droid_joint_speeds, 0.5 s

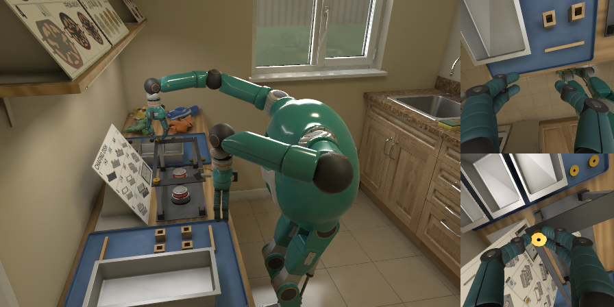R joints 108 61 -90 66 -72 89 47, 579 -298 188, 0 1 -100, -94 35 0, 17, tips 0 -17 145, 12 15 145, -12 19 146. L joints 86 98 -60 122 -72 93 -58, 360 342 199, 1 1 -100, -25 -97 -1, 57, tips 0 38 145, 12 -37 147, -12 -37 147. Torso joints 473. Base. Camera 456 1148 775, -13 -89 -43, -99 15 -1

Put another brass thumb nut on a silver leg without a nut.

[0.10, 0.03, -0.19, 0.05, 0.12, -0.10, 2.14, 0.99, 0.000, 0.000, 0.000, 0.000, 0.000, 0.000, 0.000, 0.000, 0.000, 0.00, 0.00, 0.00, 0.00, 0.00, 0.00, 0.00, 0.54, 0.000, 0.000, 0.000, 0.000, 0.000, 0.000, 0.000, 0.000, 0.000, 0.001, 0.000, 0.000, 0.000]
